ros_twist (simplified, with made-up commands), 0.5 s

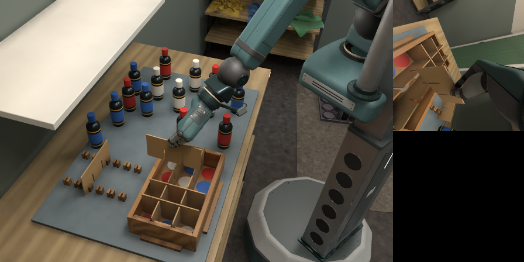R 154 650 987, 46 30 -84, -45 89 7, 0, tips 16 37 125, 17 50 125, 6 45 62. Base. Camera -409 1058 1690, 55 -47 -69, -62 -78 4

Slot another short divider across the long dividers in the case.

twist: {linear: {x: -0.053, y: -0.013, z: -0.004}, angular: {x: 0.01, y: 0.01, z: 0.06}}
gripper: {position: 0.000}
thumb: {thumb_x: 0.000, thumb_y: 0.000, thumb_z: 0.000}
index: {index_x: 0.000, index_y: 0.000, index_z: 0.000}
middle: {middle_x: 0.000, middle_y: 0.000, middle_z: 0.000}
cmd_vel: {linear: {x: 0.000, y: 0.000}, angular: {z: 0.000}}
